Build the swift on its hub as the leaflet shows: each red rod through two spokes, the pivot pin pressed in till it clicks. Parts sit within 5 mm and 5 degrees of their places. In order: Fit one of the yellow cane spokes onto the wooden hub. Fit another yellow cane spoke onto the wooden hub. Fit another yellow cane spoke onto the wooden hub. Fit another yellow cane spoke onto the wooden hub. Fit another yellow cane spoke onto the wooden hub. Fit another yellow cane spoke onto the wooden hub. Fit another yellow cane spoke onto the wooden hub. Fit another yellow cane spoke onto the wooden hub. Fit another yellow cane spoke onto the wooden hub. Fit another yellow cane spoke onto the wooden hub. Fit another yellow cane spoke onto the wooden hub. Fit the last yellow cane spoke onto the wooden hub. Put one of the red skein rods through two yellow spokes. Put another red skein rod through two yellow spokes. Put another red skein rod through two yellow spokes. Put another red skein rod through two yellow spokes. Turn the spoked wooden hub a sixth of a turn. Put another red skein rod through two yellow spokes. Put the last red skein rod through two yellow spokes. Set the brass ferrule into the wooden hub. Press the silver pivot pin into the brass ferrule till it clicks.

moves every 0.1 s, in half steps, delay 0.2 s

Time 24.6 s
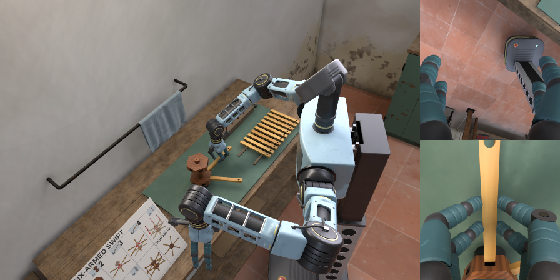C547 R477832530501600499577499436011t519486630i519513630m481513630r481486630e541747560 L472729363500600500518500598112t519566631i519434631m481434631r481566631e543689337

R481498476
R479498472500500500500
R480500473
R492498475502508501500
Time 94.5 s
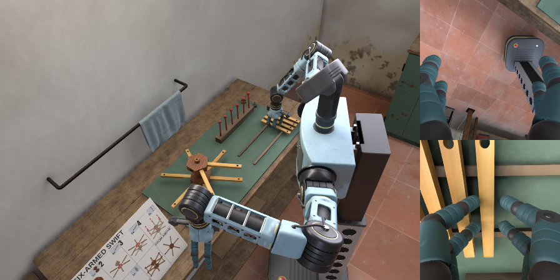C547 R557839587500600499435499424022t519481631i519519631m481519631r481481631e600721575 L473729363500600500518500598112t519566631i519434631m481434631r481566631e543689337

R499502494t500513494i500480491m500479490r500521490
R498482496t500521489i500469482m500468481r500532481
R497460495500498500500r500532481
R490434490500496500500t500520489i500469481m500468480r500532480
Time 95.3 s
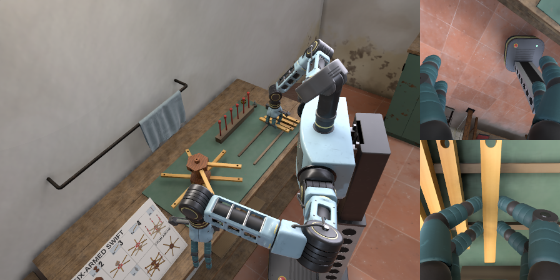C547 R555832584500600500437499423011t519487629i519514630m481514630r481486630e602718574 L473729363500600500518500598112t519566631i519434631m481434631r481566631e543689337

R412448443500450500500
R411450442500448500500
R410450439500448500500
R412452440500448500500
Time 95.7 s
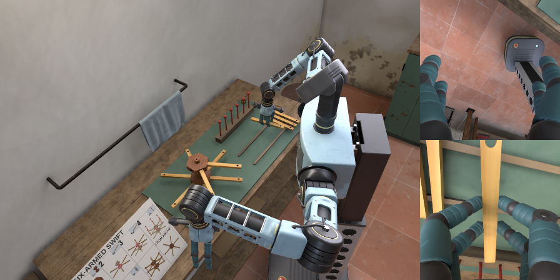C547 R543821576500600500456500410011t519487629i519514630m481514630r481486630e602718574 L473729363500600500518500598112t519566631i519434631m481434631r481566631e543689337

R410454439499450502500
R410458439499450502500
R409462441499450502500
R409466441499448502500
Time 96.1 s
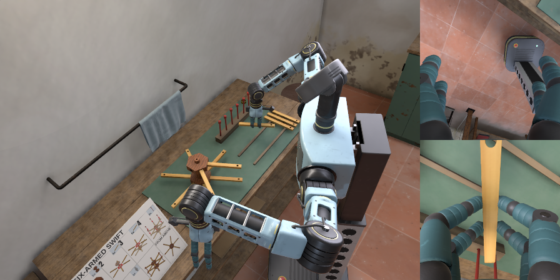C547 R528814566500600500484500401011t519487629i519514630m481514630r481486630e595723576 L473729363500600500518500598112t519566631i519434631m481434631r481566631e543689337

R410470439500448503500e416542501
R410474439502448501500e413542496
R410478439502448501500e405538489
R410484439500450500500
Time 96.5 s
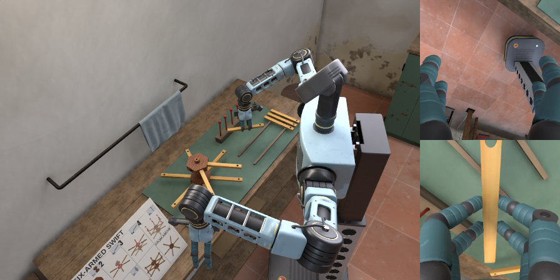C547 R512808557500600499514499401011t519487629i519514630m481514630r481486630e583731577 L473729363500600500518500598112t519566631i519434631m481434631r481566631e543689337

R410488439499450502500
R410492439500450503500
R411492438500448503500
R417494437502448501500
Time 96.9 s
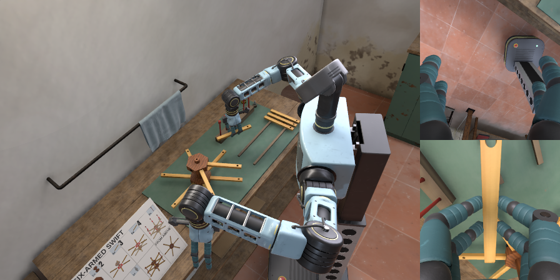C547 R497805547501600499542499409011t519487629i519514630m481514630r481486630e567737575 L473729363500600500518500598112t519566631i519434631m481434631r481566631e543689337

R426496439502450501500t500520490m500466478
R444498449500458503500
R461500460499468502500
R481500476499480502500
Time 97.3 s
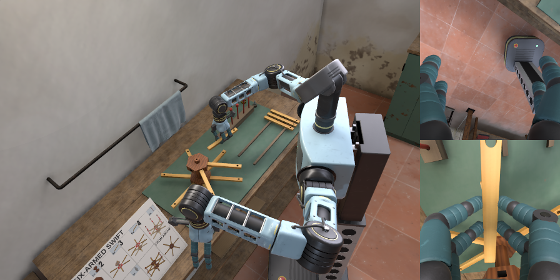C547 R483804537501600500567500425011t519487629i519514630m481514630r481486630e552742569 L472729363500600500518500598112t519566631i519434631m481434631r481566631e543689337

hold
hold
R501498498
hold
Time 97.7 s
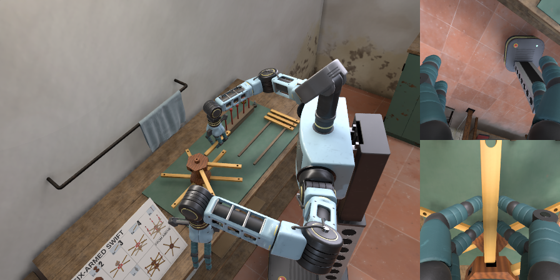C547 R477804531500600500577500436011t519487629i519514630m481514630r481486630e546743565 L472729363500600500518500598112t519566631i519434631m481434631r481566631e543689337

hold
R498500496498500499500
R495502491497498497500
R490502487
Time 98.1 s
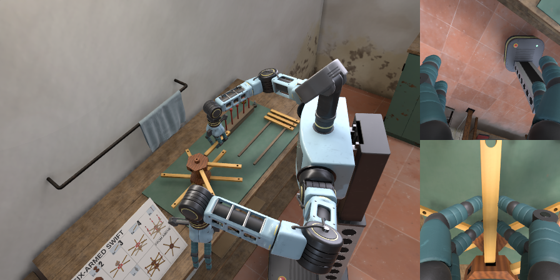C547 R477804531500600500577500436011t519487629i519514630m481514630r481486630e546743565 L472729363500600500518500598112t519566631i519434631m481434631r481566631e543689337

R487500484498498499500
R484498479
R482498475
R479498472
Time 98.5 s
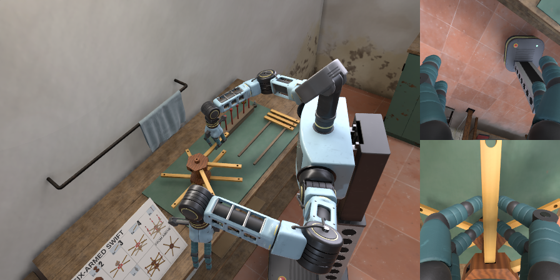C547 R475805529501600498578498437011t519487629i519514630m481514630r481486630e544744564 L472729363500600500518500598112t519566631i519434631m481434631r481566631e543689337

R480498473
R492498475500508500500
R506498477500518500500
R520498475499530502500
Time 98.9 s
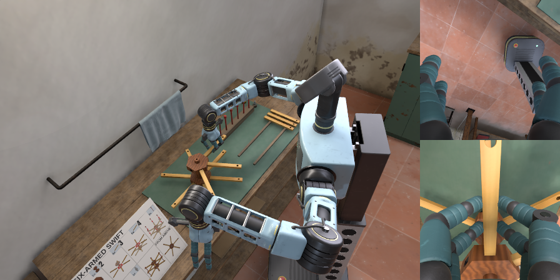C547 R472805524502600498578498437011t519487629i519514630m481514630r481486630e540744560 L472729363500600500518500598112t519566631i519434631m481434631r481566631e543689337

R527498470499538502500
R529498467499544502500
R529500464500546500500
R526500462500546500500e501504498
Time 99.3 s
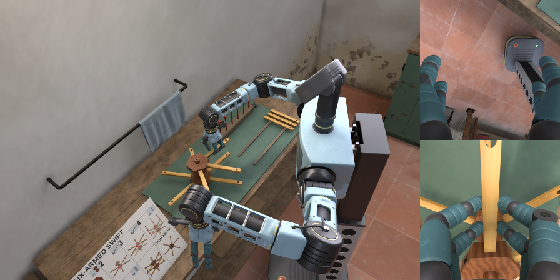C547 R474805520501600498566498425011t519487629i519514630m481514630r481486630e540745560 L473729363500600500518500598112t519566631i519434631m481434631r481566631e543689337

R523498459500546500500e497504495
R521498458498546499500e494504492
R519500458498546499500
R514500457498546499500
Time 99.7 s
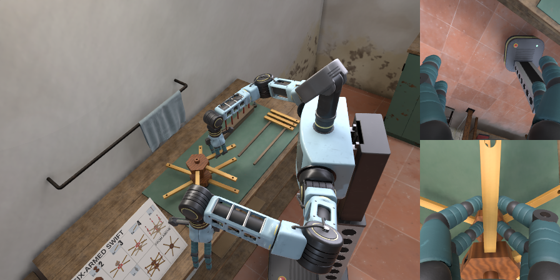C547 R478805514500600498544498410011t519487629i519514630m481514630r481486630e540746560 L473729363500600500518500598112t519566631i519434631m481434631r481566631e543689337

R513498456500546500500
R511498455500546500500
R508498455499546502500
R504498454499546502500
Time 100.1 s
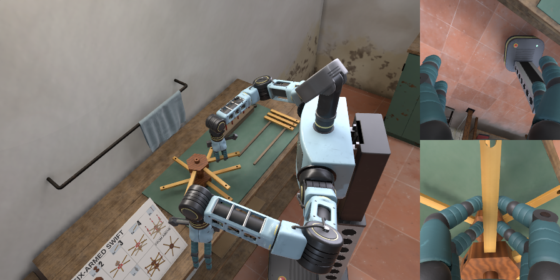C547 R481805507500600498519498402011t519487629i519514630m481514630r481486630e539747558 L473729363500600500518500598112t519566631i519434631m481434631r481566631e543689337

R500498456499544502500t500519491i500467479
R499500460498540499500
R497500469500532500500
R498500483500518500500
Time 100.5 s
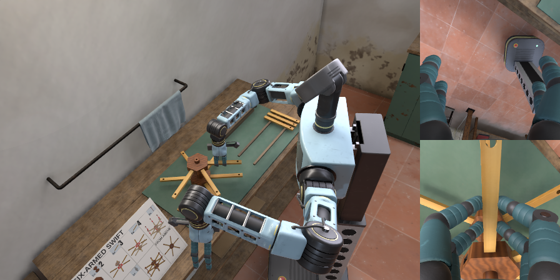C547 R481805499499600498493498400011t519487629i519514630m481514630r481486630e536750555 L473729363500600500518500598112t519566631i519434631m481434631r481566631e543689337

R498498496500504500500t500515494i500474486m500473485r500526486
R500498503t500505498i500491496m500490496r500509496
Rt500499500i500501500m500501500r500499500
Rt500497500i500503500m500503500r500497500
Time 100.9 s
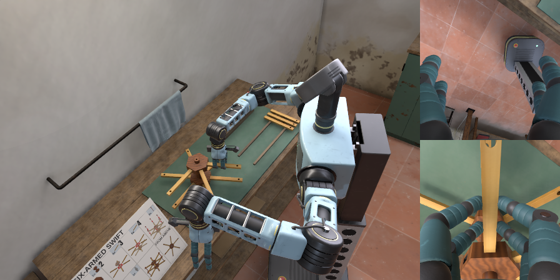C547 R481805496500600498482498402012t519486630i519514630m481514630r481486630e535751552 L473729362500600500518500598112t519566631i519434631m481434631r481566631e543689337

Rt500497500i500503500m500504500r500497500
R502500501i500502500
Rm500503500
R504500501t500498500i500502500m500503500r500498500
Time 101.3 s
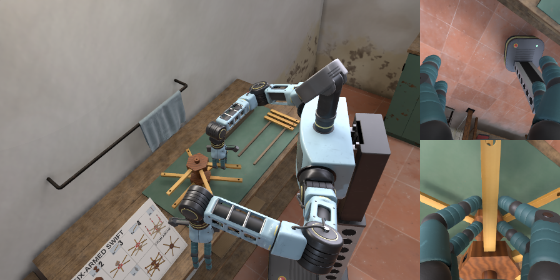C547 R480805497500600498483498401018t519483630i519517630m481517631r481482630e535751552 L472729362500600500518500598112t519566631i519434631m481434631r481566631e543689337

Rt500497501i500502501r500498501
Ri500502501r500498501
Ri500502501
Rm500501500r500499500
Rt500499500
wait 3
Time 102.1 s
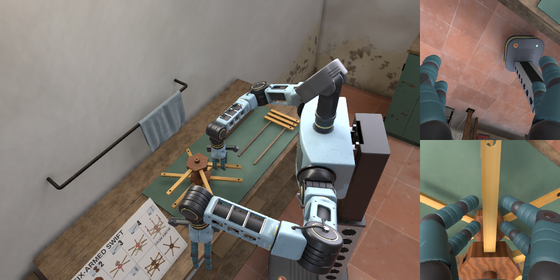C547 R481805496500600498483498401026t519479631i519521631m481521631r481479631e535751552 L472729362500600500518500598112t519566631i519434631m481434631r481566631e543689337

hold
R503498503
hold
hold
R503500503
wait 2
R503480503t500503499i500495498m500496499r500505498
R506460505t500510497i500483494m500484495r500517494
R524450527500504500500t500505499i500491498m500493498r500508498
R546454554500508500500t500512496i500482493m500482493r500518493
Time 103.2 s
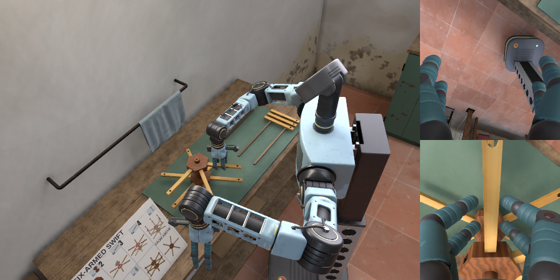C547 R481804497500600498483498401025t519479631i519520631m481521631r481480631e535750553 L472729362500600500518500598112t519566631i519434631m481434631r481566631e543689337

R570468581500512500500t500495502i500509503m500508503r500491503
R586484600500516500500
R594498609501518498500e612464581
R598506611501518498500e622456575
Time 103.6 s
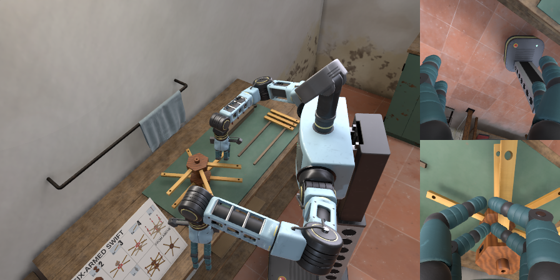C547 R486797504499600498480498402001t519489628i519506627m481508627r481493627e541747560 L472729362500600500518500598112t519566631i519434631m481434631r481566631e543689337

R599512613501518498500e630450563
R599518613500518497500
R598524611500518497500
R598530611501518498500
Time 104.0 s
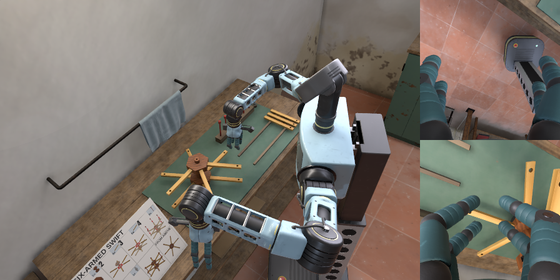C547 R502797521498600498470498405022t519481631i519519631m481519631r481481631e561741573 L473729363500600500518500598112t519566631i519434631m481434631r481566631e543689337

R597534608503518497500
R596538607503518497500
R594540606501518498500
R593540607501520498500
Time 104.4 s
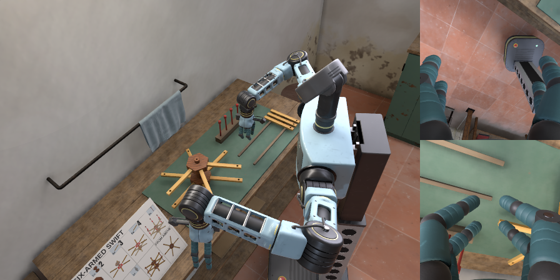C547 R517802540499600498460498408022t519481631i519519631m481519631r481481631e583731577 L473729363500600500518500598112t519566631i519434631m481434631r481566631e543689337

R594540609501518498500
R594538609501518498500
R594540606503518500500
R594542606503518500500
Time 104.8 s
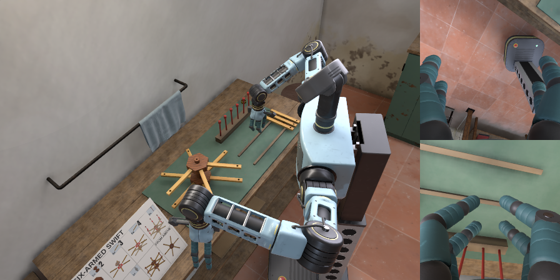C547 R532809558499600498451498413022t519481631i519519631m481519631r481481631e599719575 L473729363500600500518500598112t519566631i519434631m481434631r481566631e543689337

R591550603503518500500e527480486
R588558601501516498500e516496493
R582574593501514498500
R575584585503512500500
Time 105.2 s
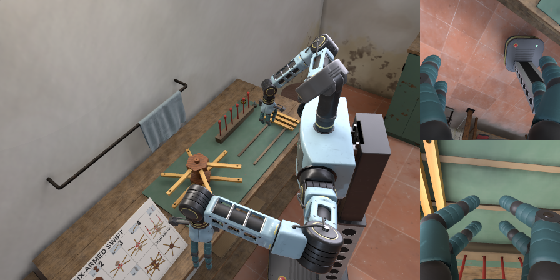C547 R547816575499600499442499418022t519481631i519519631m481519631r481481631e606712572 L473729363500600500518500598112t519566631i519434631m481434631r481566631e543689337

R559578567503508500500
R545562550503506500500
R527538527
hold
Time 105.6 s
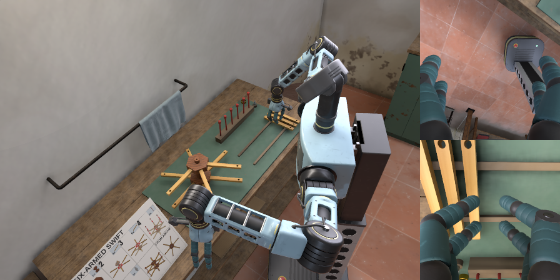C547 R560829590499600499436499423022t519481631i519519631m481519631r481481631e605715573 L473729363500600500518500598112t519566631i519434631m481434631r481566631e543689337

hold
hold
hold
hold
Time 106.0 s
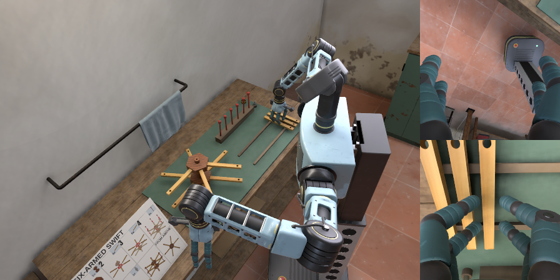C547 R563834593500600500435500424022t519481631i519519631m481519631r481481631e603717574 L473729363500600500518500598112t519566631i519434631m481434631r481566631e543689337

hold
R500500497
hold
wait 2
R501512498
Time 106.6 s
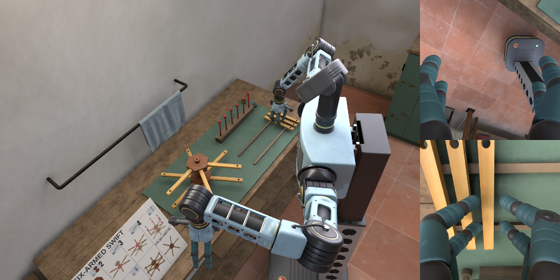C547 R563834593500600500435500424022t519481631i519519631m481519631r481481631e603717574 L473729363500600500518500598112t519566631i519434631m481434631r481566631e543689337

R503526497
R503532497
R500528497t500505500i500495500m500495500r500504500
R498522493
R496516492
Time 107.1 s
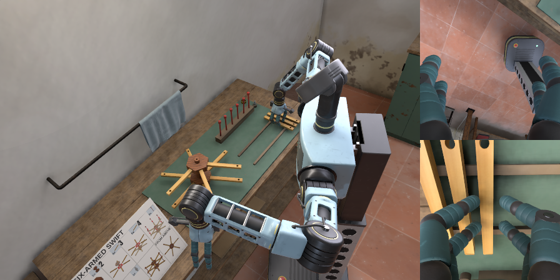C547 R563837593500600500435500424022t519481631i519519631m481519631r481481631e601719574 L473729363500600500518500598112t519566631i519434631m481434631r481566631e543689337

R498510493t500504498i500493497m500493497r500506498
R498502496t500513494i500480490m500480490r500520491
R500482497t500521489i500469482m500470482r500531482
R497460495t500522488i500468480m500469481r500533480
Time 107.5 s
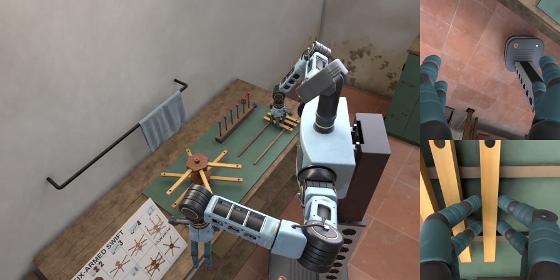C547 R562841592500600500435500424015t519484631i519515631m481515631r481484631e600721575 L473729363500600500518500598112t519566631i519434631m481434631r481566631e543689337

R490434490500496500500i500467480m500469481
R480420481500490500500m500468481
R455422463500478500500
R431432448500464500500
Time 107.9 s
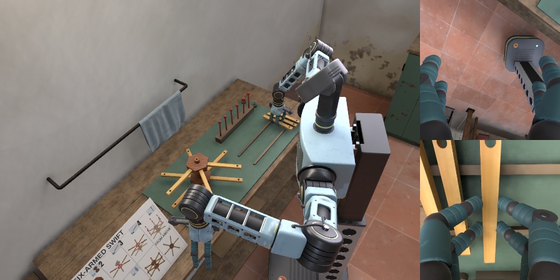C547 R561835591500600500436500423011t519486629i519514630m481513630r481486630e602718574 L473729363500600500518500598112t519566631i519434631m481434631r481566631e543689337

R414442437500454500500
R407446434500450500500
R405448433500450500500
R404450431499450502500
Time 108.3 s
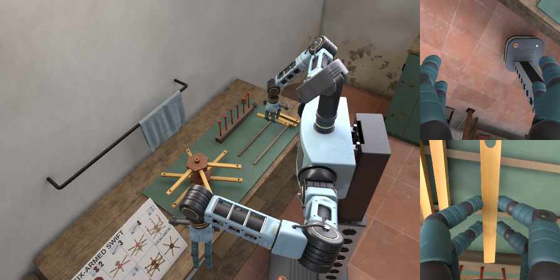C547 R552824584500600500450500414011t519486629i519514630m481513630r481486630e604714573 L473729363500600500518500598112t519566631i519434631m481434631r481566631e543689337

R404452431499450502500
R404454431499448502500
R404458431500448500500
R404462431500448500500
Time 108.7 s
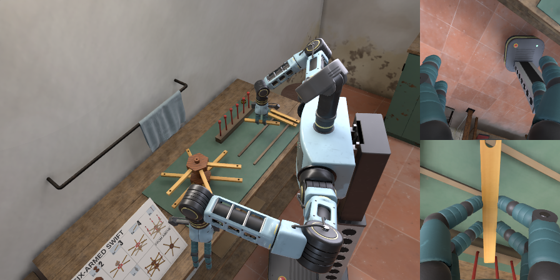C547 R535815573500600500476500403011t519486629i519514630m481513630r481486630e599718575 L473729363500600500518500598112t519566631i519434631m481434631r481566631e543689337

R404466431500450500500
R405470430499450502500
R402476430499450502500
R403480428499450502500e401552491
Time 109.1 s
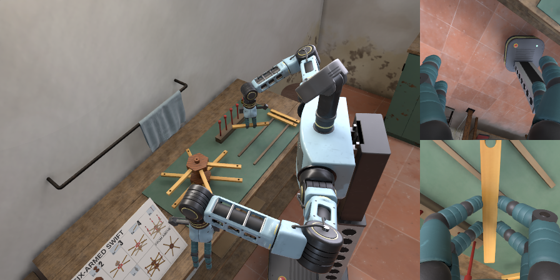C547 R519809562501600500506500400011t519486629i519514630m481513630r481486630e589727577 L473729363500600500518500598112t519566631i519434631m481434631r481566631e543689337

R402484430500450503500
R402488430502448501500
R405490430502448501500
R407492431502448501500
